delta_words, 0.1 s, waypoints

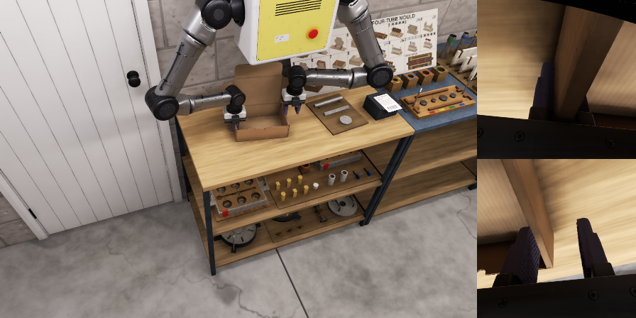R 247 1051 1230, -1 100 -1, 99 1 13, 42. L -5 1124 1195, 0 100 0, 99 0 14, 9. Base. Camera 1153, 1 75 66, 100 -1 0

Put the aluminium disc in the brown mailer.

R right 84 up 10 away 10 tipaway 0 open 39 L right 1 cw 1 tipright 1 close 9 B500500500
